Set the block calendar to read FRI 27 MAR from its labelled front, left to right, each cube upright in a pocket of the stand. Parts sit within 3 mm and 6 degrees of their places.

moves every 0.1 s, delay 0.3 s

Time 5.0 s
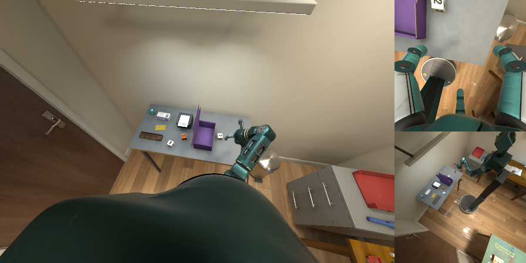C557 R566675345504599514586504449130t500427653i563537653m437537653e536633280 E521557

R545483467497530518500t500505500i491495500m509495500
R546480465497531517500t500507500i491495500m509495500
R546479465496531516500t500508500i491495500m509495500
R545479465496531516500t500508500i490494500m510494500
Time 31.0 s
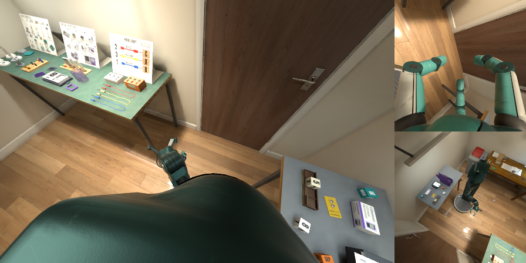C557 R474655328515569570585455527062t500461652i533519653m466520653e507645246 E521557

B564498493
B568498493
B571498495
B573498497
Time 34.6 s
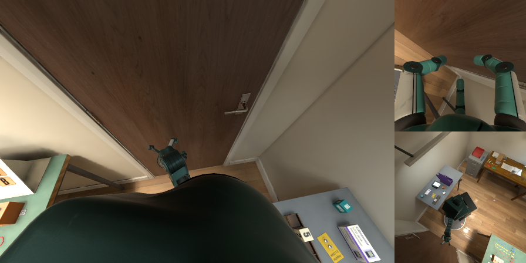C557 R474655328515570570585455527062t500461652i533519653m466520653e507645245 E521557

B498499420
B499499422
B499499426
B499499432
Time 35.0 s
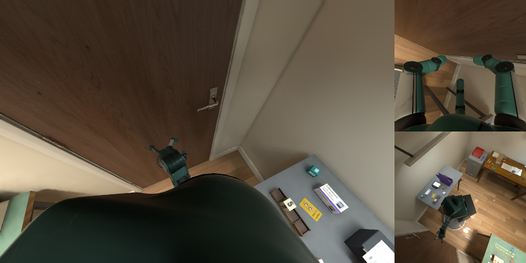C557 R474655328515570570585455527062t500461652i533519653m466520653e507645245 E521557

B499499438
R499500500 B499498445
B499498452
B499498459
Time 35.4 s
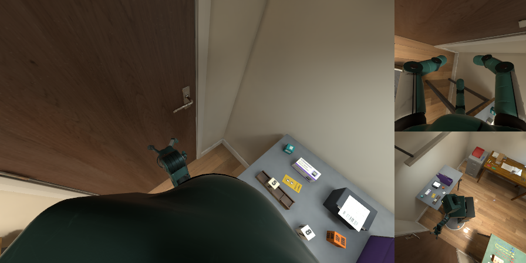C557 R474655328515570570585455527062t500461652i533519653m466520653e507645245 E521557

B499498467
B499498476
R499500500 B499498484
B499498492
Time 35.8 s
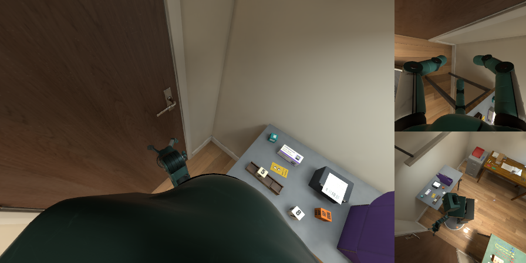C557 R474655328515570570585455527062t500461652i533519653m466520653e507645245 E521557

hold
hold
B500500500
E488499
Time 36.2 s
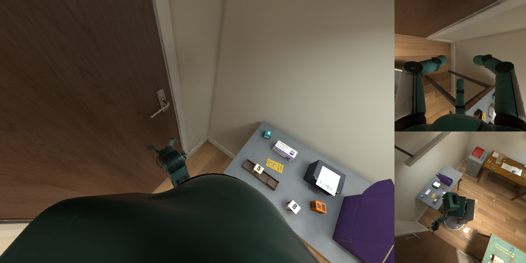C557 R474655328515570570585455527062t500461652i533519653m466520653e507645246 E521557

E463498
E430497
E397496
E371495
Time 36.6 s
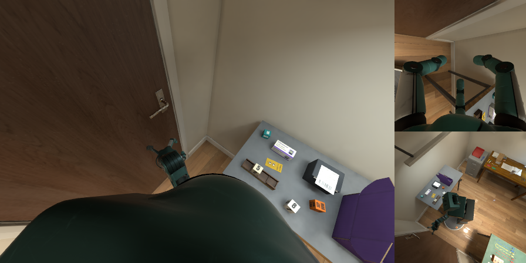C556 R469655327512570571584455530062t500461652i533519653m466520653e506645246 E519557

E355494
E352494
E361494
E383495
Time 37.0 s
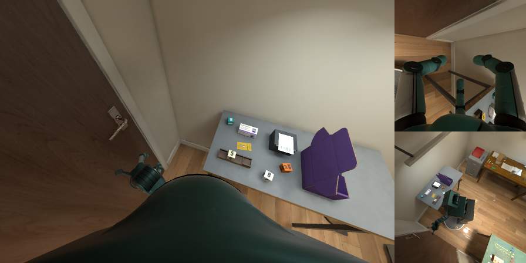C555 R430655301477570568560455566062t500461652i533519653m466520653e501646246 E491555

E415496
hold
hold
hold
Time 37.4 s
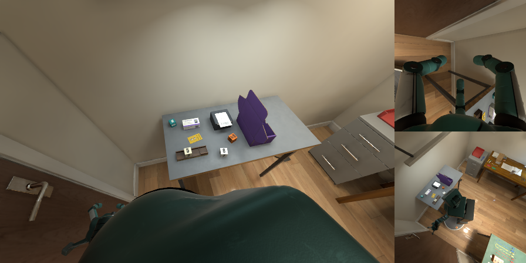C554 R407656255446570547518455587062t500461652i533519653m466520653e495646244 E461554

hold
hold
hold
hold
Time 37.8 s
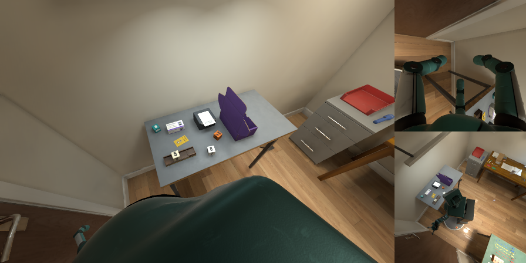C554 R405656248442570543511455589062t500461652i533519653m466520653e494646243 E456554

R501496508500502500500
R503493517500505500500
R507493527500509501500
R512494536500513501500
R518496546501517501500
R522497553501519501500
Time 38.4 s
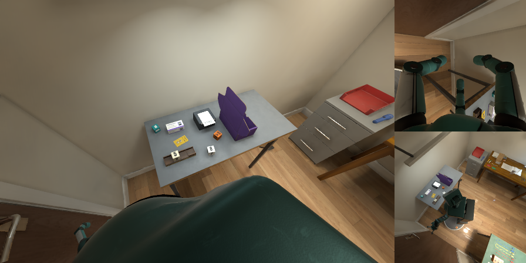C554 R406654253444570545516455588062t500461652i533519653m466520653e494646243 E456554

R525499555501520501500
R526499555501521502500
R528499554502522502500
R530498553502522502500
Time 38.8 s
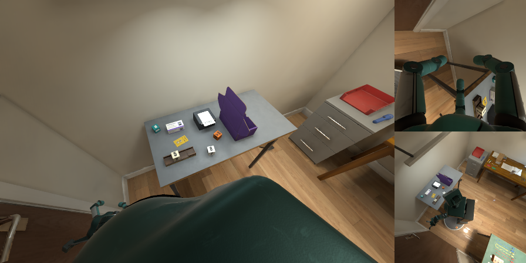C554 R414652273456569558537455581062t500461652i533519653m466520653e497646242 E456554

R532498552502522502500
R533498551503521502500
R535499550503521502500
R536499549503521502500
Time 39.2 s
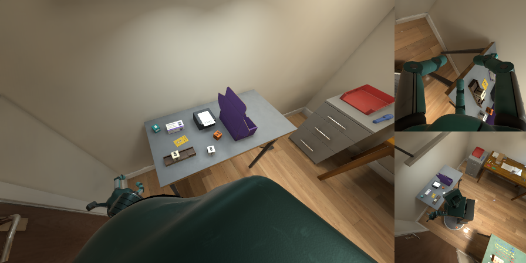C554 R427652296474567570561456566062t500461652i533519653m466520653e497646240 E456554

R538499548503521502500
R540499547503520501500
R542499545503519501500
R543499543503519501500
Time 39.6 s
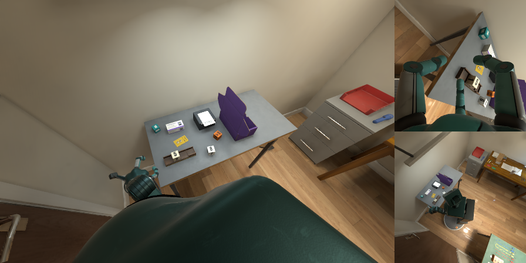C554 R442651317494564577579457543062t500461652i533519653m466520653e495646241 E456554

R545499541503519501500
R547500540502518500500
R549500538502517500500
R550499536502517500500
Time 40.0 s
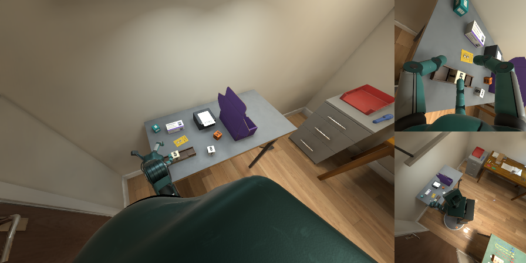C554 R461651335514562578589457518062t500461652i533519653m466520653e491646246 E456554

R551500533502516500500
R553500531502516500500
R555500528502515500500
R555500526502515500500
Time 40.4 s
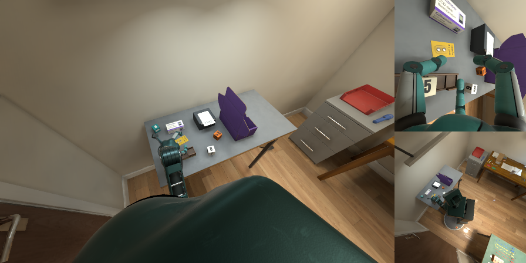C554 R482651351532560573590458495062t500461652i533519653m466520653e491645255 E456554

R556502523502514500500
R556503520502514500500
R550504515501512500500
R541505511501510500500
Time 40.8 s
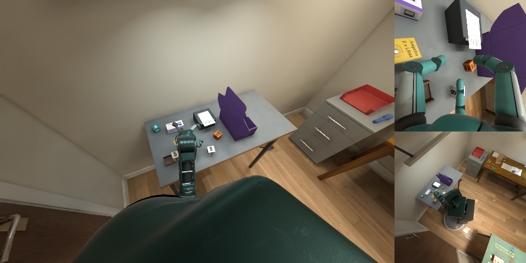C554 R506651362547559566587459474062t500461652i533519653m466520653e494643264 E456554

R530505507501507499500
R520505503500504499500
R512504501500502500500
R506504500500502500500
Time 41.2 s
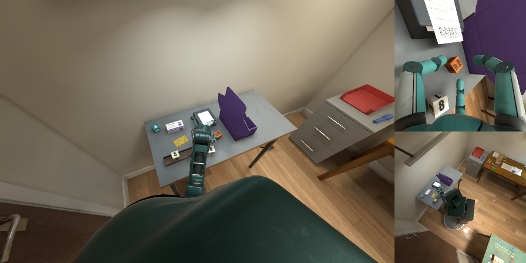C554 R526653368557558558582459460062t500461652i533519653m466520653e497642269 E456554

R502502500
hold
hold
R501505503501500500500
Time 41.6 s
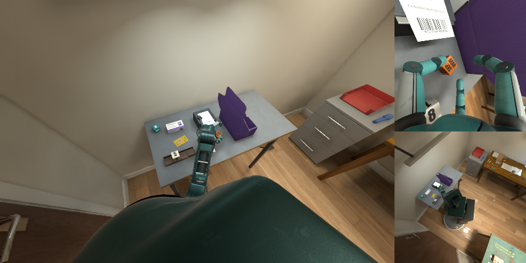C554 R531655368560558556580459457062t500461652i533519653m466520653e498642269 E456554

R502510506
R504514507
R505516508
R505516506
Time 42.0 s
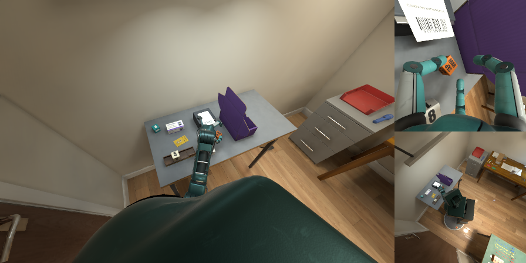C554 R531656369560557556580459456062t500461652i533519653m466520653e498642269 E456554

R504513505
R503508503
R502504502
hold
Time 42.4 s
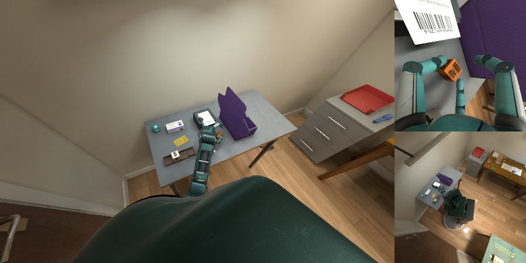C554 R533663372560557556580459456062t500461652i533519653m466520653e499641270 E456554

hold
hold
R500500500t500506500i495497500m505497500
Rt500511500i490494500m510494500
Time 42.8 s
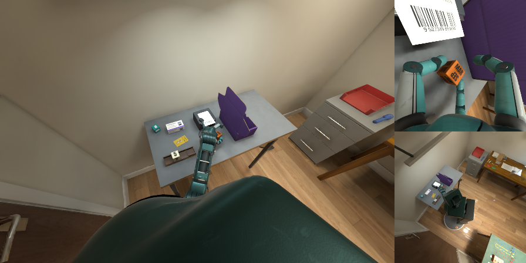C554 R534664373560557556580459456062t500461652i533519653m466520653e499641270 E456554

Rt500512500i489494500m510494500
Rt500512500i490494500m511494500
Rt500502499i497498498m504498498
Rt500507496i492495495m512493494
Rt500513493i486492491m520489489
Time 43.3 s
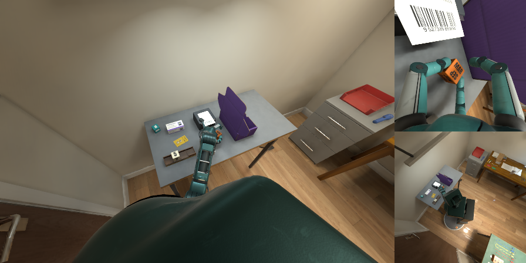C554 R534664373560557556580459456042t500471653i523513653m473516654e499641270 E456554

Rt500516493i486492492
R500498500t500518493i489494495m520489491
R500494500i495497499
R500489500t500517494i499499501
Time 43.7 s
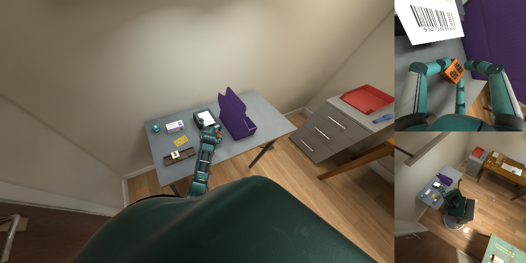C554 R534664373560557556580459456030t500470652i510506645m475514651e499641270 E456554

R500486500
R497486500498503500500
R491489499495507501500
R483494498493513501500
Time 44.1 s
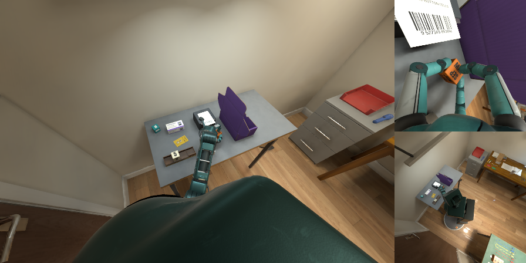C554 R534661373560557556580459456027t500471652i506503644m475515652e499641271 E456554

R476498496492519501500
R471501494493524500500
R469501493496526499500
R468500492499526499500
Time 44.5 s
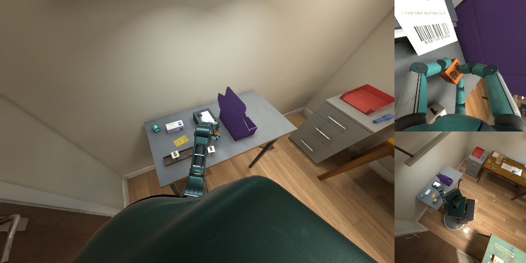C554 R528658371567562540572456447027t500471652i506503645m475515652e496639278 E456554

R467500491502525498500
R468500491505523497500
R473501491506519497500
R479502493505514497500
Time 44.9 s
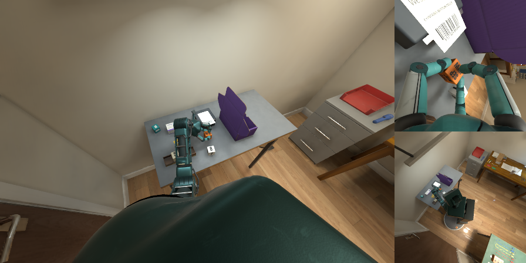C554 R515658367578562511547453425027t500471652i506503645m475515652e487635285 E456554

R486503495504510498500
R491503497503506499500
R496503498502503499500
R498503499
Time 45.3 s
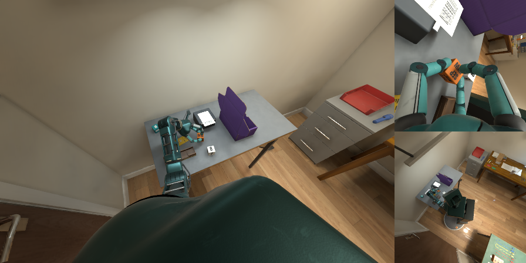C554 R506659364581558497527458413027t500471652i506503645m475515652e481632288 E456554

hold
hold
hold
R501504499500500501500m519488492
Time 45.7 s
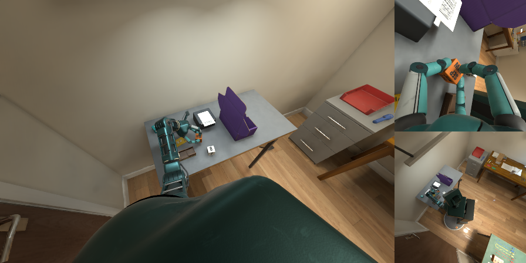C554 R504660363582557496524459412027t500471652i506503645m475515652e480632288 E456554

R501508499500499501500
R500510499500499501500
R500508500500499501500t500517493m520487491
R500506500
R500504499
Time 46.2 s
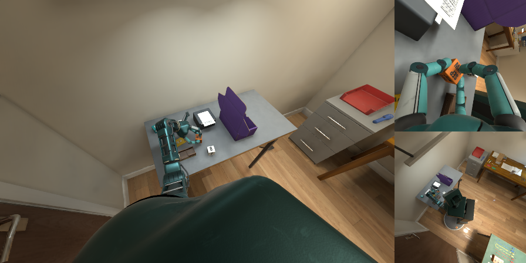C554 R505662363581558497525459412027t500471652i506503645m474515652e480633287 E456554

R500502499500499500500
R500500500
hold
hold
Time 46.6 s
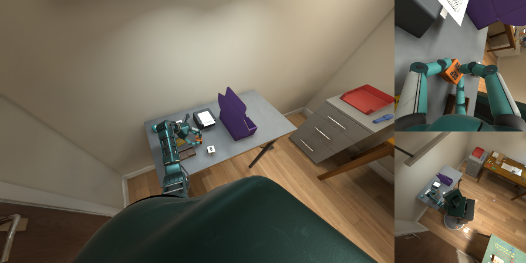C554 R505665363581559497526459412027t500471652i506503645m474515652e481633286 E456554

Rt500509497m510493496
Rt500500501m501500500
Rt500499500i501501500m499500500
Rt500499499i502501500m499501500
Rt500498499i503502500m499501499
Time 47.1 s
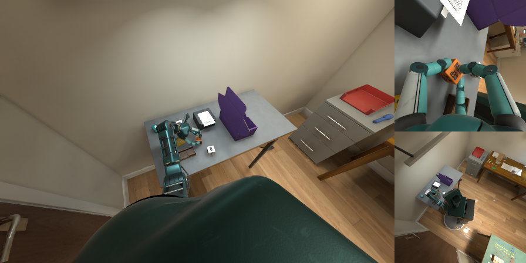C554 R505665363581559498527459413028t500471652i506503645m473515652e481634286 E456554

Rt500498500m498501500
Rt500491500i515509505m493504500
Rt500491500i521512506m492505500
Rt500494500i521512506m495503500
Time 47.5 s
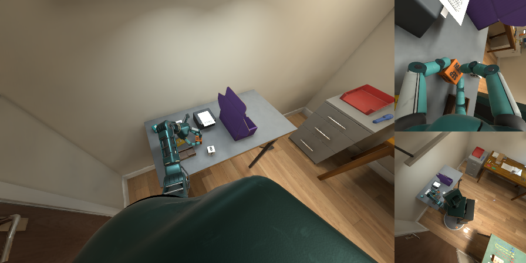C554 R505664363581559498527459413033t500468652i508505645m471517652e481634286 E456554

Rt500499500i514508503m499500500
Ri508504502
hold
Ri502501501
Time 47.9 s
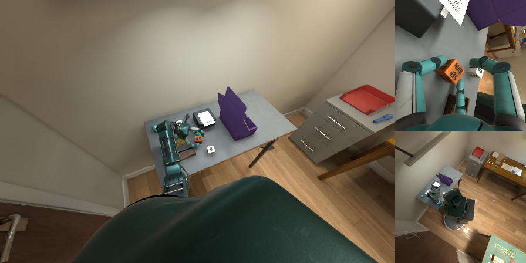C554 R505664363581559498527459413060t500460652i530517651m465520652e481634286 E456554

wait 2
R500495500
R500489500
R500484500
R501483500500500501500
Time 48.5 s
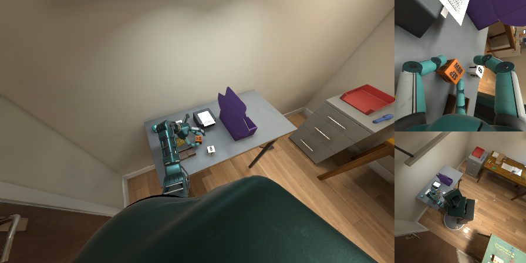C554 R505664363581559498527459413062t500460652i534519652m466520652e481633286 E456554

R504487501500500508500
R509494501499500516500
R512497501499500525500
R513496501500500531500
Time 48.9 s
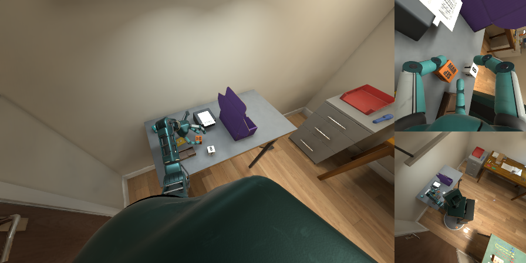C554 R505658363578562498529461413062t500460652i534519652m466520652e481633287 E456554

R512495500501500534500
R510495499501501534500
R507496499501502535500
R505497499501502535500
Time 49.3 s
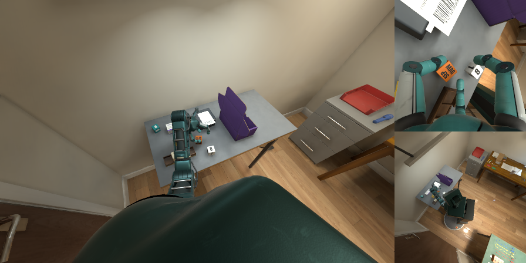C554 R509657363547589498543476413062t500460652i534519653m466520652e491632290 E456554

R504499499501502531500
R503499499501502525500
R502499500502501518500
R501500500502501512500
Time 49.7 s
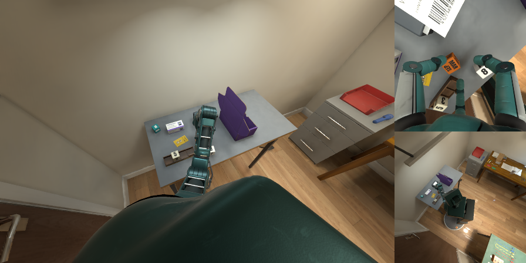C554 R510656363500600499547499412062t500460652i534519653m466520652e504630291 E456554

R500502500501501507500
R500502500500500504500
hold
hold
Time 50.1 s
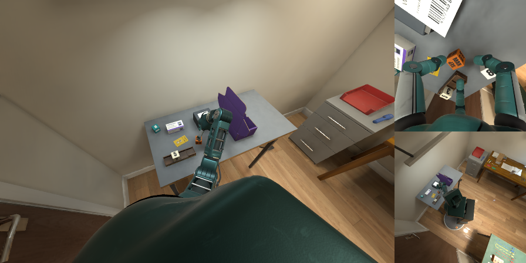C554 R510656363481598501544510411062t500460652i534519653m466520652e510630290 E456554

hold
R501505501500499500500
R502511502500497500500
R502517502500497500500
R501519501500498500500
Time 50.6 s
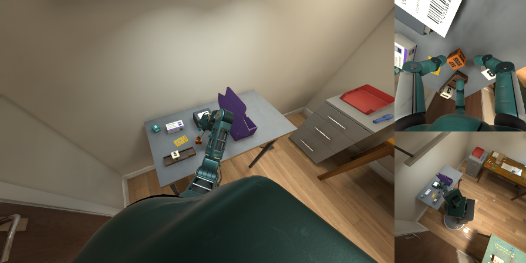C554 R510656363479598501545511411062t500460652i534519653m466520652e510630290 E456554

R499518500
R499515500
R499510500
R500506500
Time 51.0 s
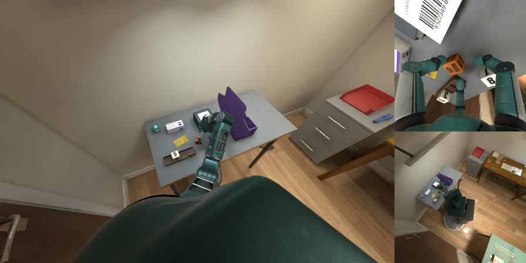C554 R511664364479598500548510413062t500460652i534519653m466520652e510630289 E456554

R500502500
hold
hold
Rt500505500i495497500m505497500
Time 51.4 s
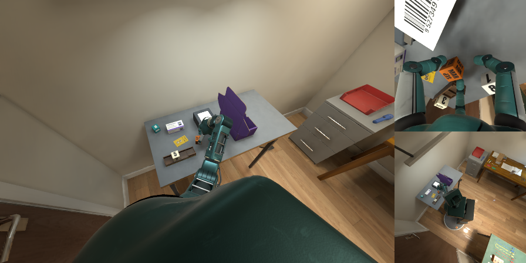C554 R511667364479598500548511413062t500460652i534519653m466520652e509631289 E456554

Rt500511500i490494500m509495500
Rt500511500i490494500m510494500
Rt500511500i489494500m510494500
Rt500501500i497498499m503498499
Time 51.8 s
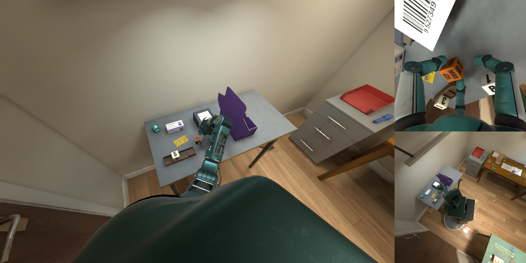C554 R511667364479598500548511413053t500465652i530517653m470518652e509631288 E456554

Rt500507497i492495496m511494495
Rt500513494i486492492m518489491
Rt500516493i486492492m519489491
R500498500t500518493i488493494m521488491
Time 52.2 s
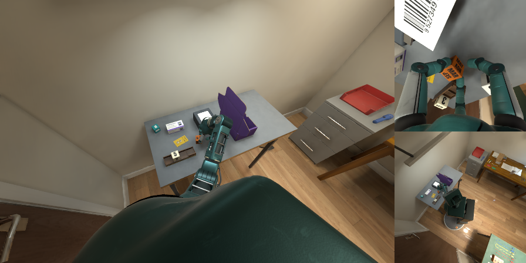C554 R511667364479598500548511413040t500470653i520512651m474515653e509631289 E456554

R500494500i494497498
R500489500i498499500
R500486500
R499485499503496498500
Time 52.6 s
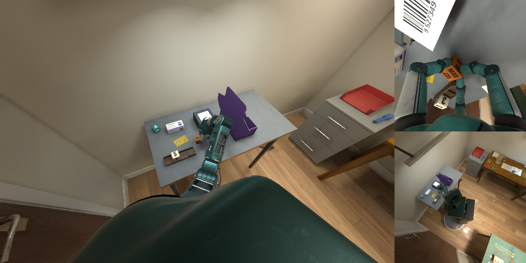C554 R511666364479598500548511413027t500471652i505503644m474515652e510631289 E456554

R497486497507488496500
R495489494512480493500
R494492491517474490500
R493494489521470489500
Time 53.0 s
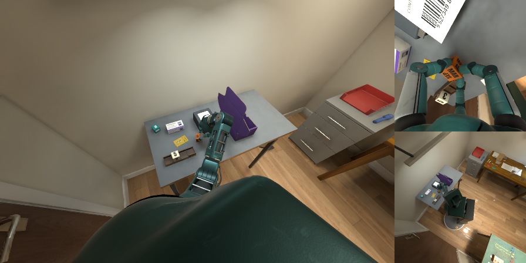C554 R510661363482598504554513417026t500471652i505503644m474515652e509631289 E456554

R493495488523469488500
R494496488523470488500
R494496487524470488500
R494495486525471487500
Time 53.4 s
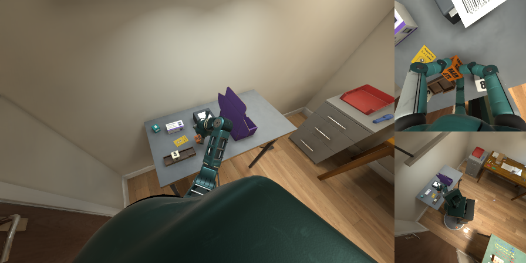C554 R508658360492596527585521452026t500471652i505503644m474515652e507636281 E456554

R493494485526472487500
R492493484527474487500
R491492484527475487500
R489492483528476487500
